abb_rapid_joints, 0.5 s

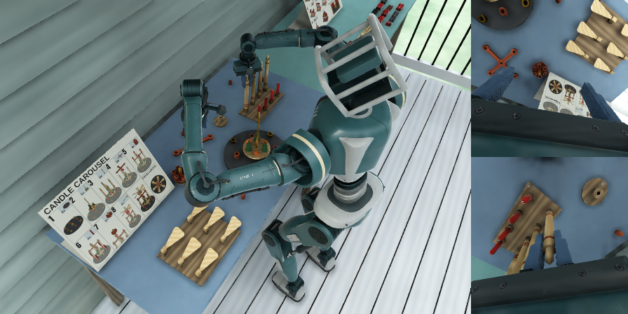R joints 100 13 -105 62 104 -84 73, 569 -70 174, 0 0 -100, 42 91 0, 17. L joints 117 74 -90 111 -73 111 -110, 369 359 313, 0 0 -100, -50 87 0, 110. Torso joints 407. Base. Camera -324 835 1249, 46 -43 -78, -68 -73 0
T_ROB_R: MoveAbsJ [99.9,12.6,-104.7,62.4,104.4,-83.6,72.8], vmax, fine, tool0;
T_ROB_R: g_MoveTo 16.7;
T_ROB_L: MoveAbsJ [116.9,74.0,-90.4,110.8,-73.5,111.1,-110.2], vmax, fine, tool0;
T_ROB_L: g_MoveTo 110.0;
Set_torso [407.1];
Set_base [0.0,0.0,0.0];

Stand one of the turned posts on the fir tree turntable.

T_ROB_R: MoveAbsJ [104.3,11.2,-103.7,60.9,107.4,-87.6,72.6], vmax, fine, tool0;
T_ROB_R: g_MoveTo 0.0;
Set_base [-0.2,-0.2,0.0];
